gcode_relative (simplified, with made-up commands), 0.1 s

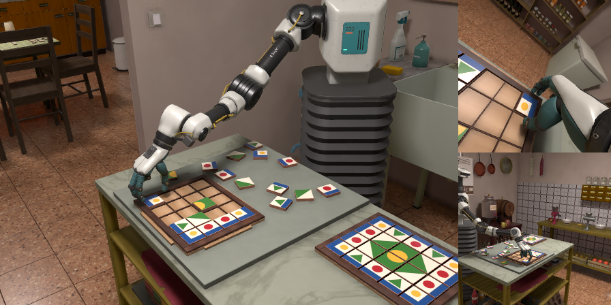R 545 -632 63, 0 0 -100, 64 -77 0, 61, tips 15 9 124, 24 84 126, 7 85 125, -10 41 64, -21 39 58. Base. Camera 1665 -304 751, -89 -8 -45, -7 100 -3

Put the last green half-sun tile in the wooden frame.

G91 G1 X-10.2 Y0.5 Z3.6 A0.0 B0.0 C-1.5 S59.8
M100 (thumb) 0.0 1.1 0.0
M100 (ring) 0.0 0.1 2.0
